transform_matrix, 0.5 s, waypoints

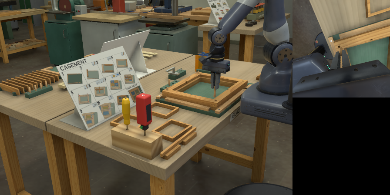R 273 179 127, 1 0 -100, 100 -1 1, 8. Base. Camera -321 1456 642, 57 -73 -38, -80 -60 -4
matrix: 0.006 1.000 0.007 0.273 1.000 -0.006 0.000 0.179 0.000 0.007 -1.000 0.127; gripper: 0.008
base: 0.000 0.000 0.000

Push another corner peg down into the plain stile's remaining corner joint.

matrix: 0.007 1.000 0.003 0.264 1.000 -0.007 0.003 0.183 0.003 0.003 -1.000 0.120; gripper: 0.000
